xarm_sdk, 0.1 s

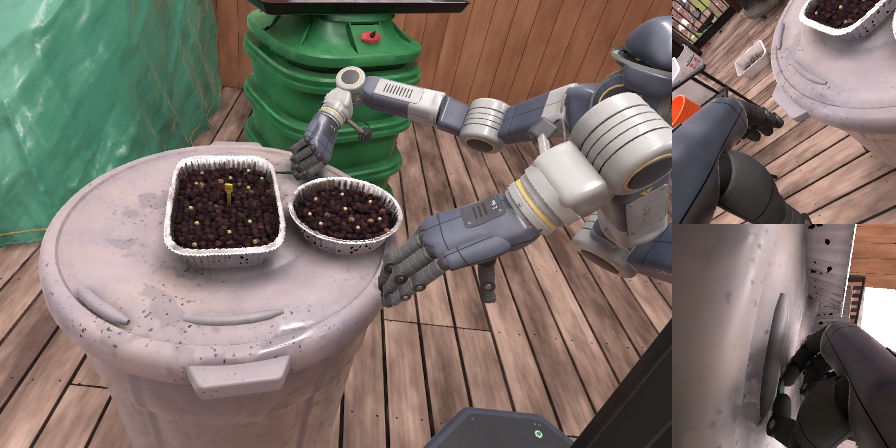R 615 -379 817, 72 19 -67, -25 97 0, 2, tips 17 34 106, 18 57 107, 6 44 67, -10 40 60, -21 39 54. L 390 86 963, 0 0 -100, -100 0 0, 96, tips 15 12 123, 21 -106 124, 4 -106 125, -13 -107 122, -28 -104 102. Camera 529 478 1327, -2 -81 -59, -99 -5 11
right.set_servo_cartesian([614.9, -378.6, 817.0, -179.9, 48.3, -165.2])
right.set_gripper_position(15)
right.move_thumb(17.2, 33.9, 106.1)
right.move_index(18.4, 57.5, 107.4)
right.move_middle(6.5, 43.7, 67.2)
right.move_ring(-9.7, 39.8, 59.6)
right.move_little(-20.9, 39.3, 54.0)
left.set_servo_cartesian([390.1, 85.7, 962.7, 179.9, 0.1, -90.0])
left.set_gripper_position(850)
left.move_thumb(15.1, 12.0, 123.1)
left.move_index(21.1, -105.7, 124.2)
left.move_middle(4.0, -106.2, 125.3)
left.move_ring(-12.5, -106.9, 121.5)
left.move_little(-28.1, -104.4, 102.2)

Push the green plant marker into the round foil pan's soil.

right.set_servo_cartesian([614.9, -379.2, 814.9, -179.9, 48.3, -165.2])
right.set_gripper_position(0)
right.move_thumb(18.0, 36.5, 104.0)
right.move_index(19.2, 53.9, 105.5)
right.move_middle(6.5, 43.7, 64.1)
right.move_ring(-9.8, 39.9, 58.2)
right.move_little(-20.9, 40.3, 52.0)
left.set_servo_cartesian([390.4, 85.6, 962.6, 179.9, 0.1, -90.0])
